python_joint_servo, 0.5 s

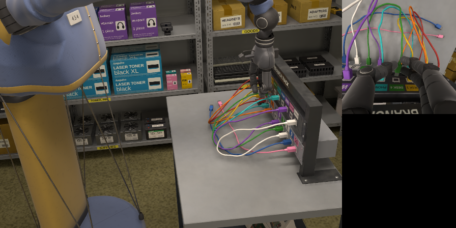R joints 111 21 -121 93 -60 22 49, 820 -44 166, -3 12 -99, -40 91 12, 5, tips 0 -14 176, 15 12 177, -15 15 178. Torso joints 776. Base. Camera 880 -1337 802, -25 83 -49, 97 25 -7
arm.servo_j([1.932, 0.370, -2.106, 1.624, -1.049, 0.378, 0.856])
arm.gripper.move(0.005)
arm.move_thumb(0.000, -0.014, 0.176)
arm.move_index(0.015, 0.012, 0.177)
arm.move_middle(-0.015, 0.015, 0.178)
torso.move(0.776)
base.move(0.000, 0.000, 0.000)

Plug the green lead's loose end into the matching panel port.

arm.servo_j([1.917, 0.396, -2.099, 1.600, -1.004, 0.406, 0.765])
arm.gripper.move(0.000)
arm.move_thumb(0.000, -0.004, 0.171)
arm.move_index(0.015, 0.006, 0.174)
arm.move_middle(-0.015, 0.004, 0.174)
